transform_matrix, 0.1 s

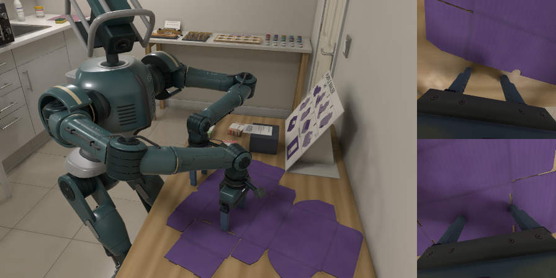R 511 -51 15, 1 0 -100, 0 -100 0, 100. L 315 61 12, 1 0 -100, 6 -100 0, 66. Base. Camera 822 -729 706, -44 74 -50, 85 52 1
right matrix: 1.000 0.000 0.006 0.511 0.000 -1.000 0.000 -0.051 0.006 0.000 -1.000 0.015; gripper: 0.100
left matrix: 0.998 0.062 0.008 0.315 0.062 -0.998 0.000 0.061 0.008 0.000 -1.000 0.012; gripper: 0.066
base: 0.000 0.000 0.000

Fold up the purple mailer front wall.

right matrix: 1.000 0.001 0.004 0.511 0.001 -1.000 0.005 -0.051 0.004 -0.005 -1.000 -0.003
left matrix: 0.998 0.064 0.004 0.325 0.064 -0.998 -0.008 0.061 0.003 0.008 -1.000 0.011
